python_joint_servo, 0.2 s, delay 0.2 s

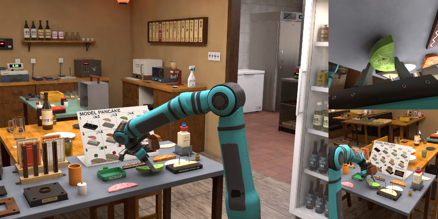R joints -31 5 112 -29 87 135, 572 179 34, -7 -60 -80, 99 -11 0, 55. Base. Camera -963 861 645, 88 -43 -19, -44 -90 1
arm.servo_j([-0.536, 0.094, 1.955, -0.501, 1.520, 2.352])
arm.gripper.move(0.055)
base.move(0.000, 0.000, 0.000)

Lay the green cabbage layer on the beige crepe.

arm.servo_j([-0.571, -0.024, 1.991, -0.642, 1.376, 1.984])
arm.gripper.move(0.045)
